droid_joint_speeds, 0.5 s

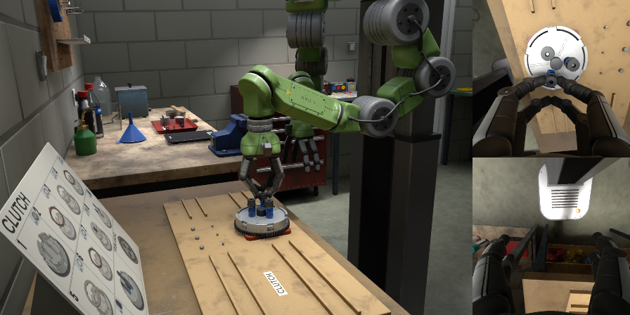R joints -48 -52 20 146 116 153 74, 149 -121 56, 0 0 -100, 0 100 0, 126, tips 18 -74 147, 18 74 147, -18 74 147, -18 -74 147. L joints -8 -36 82 67 63 -152 -124, 419 147 94, 0 0 -100, 96 -26 0, 14, tips 18 15 147, 18 -15 146, -18 -6 144, -18 6 144. Torso joints 734. Base. Camera 819 993 430, -36 -90 -26, -92 38 -4

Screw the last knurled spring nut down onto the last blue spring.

[0.00, 0.00, 0.00, 0.00, 0.00, 0.00, 0.00, 0.00, 0.000, 0.000, 0.000, 0.000, 0.000, 0.000, 0.000, 0.000, 0.000, 0.000, 0.000, 0.000, 0.04, 0.00, -0.16, 0.24, 0.18, -0.21, -1.26, 1.00, 0.000, 0.017, 0.006, 0.000, -0.025, 0.009, 0.000, -0.013, 0.005, 0.000, 0.013, 0.005, 0.000, 0.000, 0.000, 0.000]
